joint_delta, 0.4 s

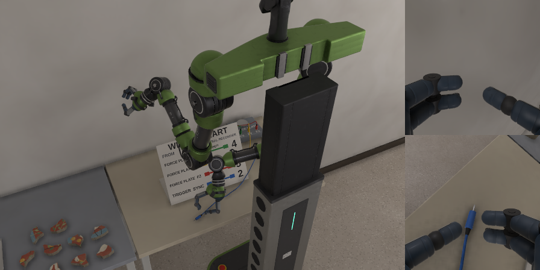R joints -66 1 75 38 -80 1, 154 244 43, -10 73 -68, 76 50 42, 22, tips 0 -20 129, 12 18 130, -12 19 131. L joints 5 12 120 -42 -101 -27, 622 389 432, 83 43 -35, -55 55 -63, 22, tips 0 20 129, 12 -19 131, -12 -19 130. Torso joints 755. Base. Camera -890 757 1487, 68 -35 -65, -48 -88 -3

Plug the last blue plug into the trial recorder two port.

R488522450500537499492t500504498i500497499m500496499 L500500500500500500499t500501500i500500500m500499500 B500500500
